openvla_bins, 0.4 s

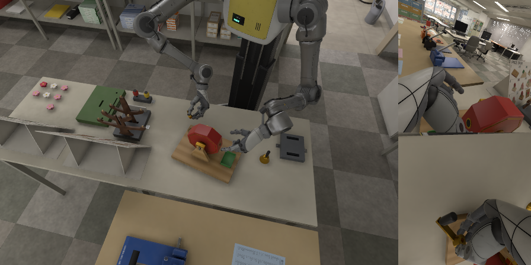R -39 -95 1173, -61 79 1, 65 50 57, 14, tips 16 36 134, 26 67 136, 6 65 135, -11 47 60. L 129 35 972, -73 0 68, 44 -76 47, 57, tips 10 -1 134, 16 -101 136, 7 -47 80, -11 -44 71. Camera 1039, 0 -54 -84

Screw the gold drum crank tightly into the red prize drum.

186 134 112 85 44 99 1 128 128 128 128 127 127 128 128 128 128 128 128 128 128 128 128 128 128 140 128 128 128 128 128 128 128 128 128 128 128 128
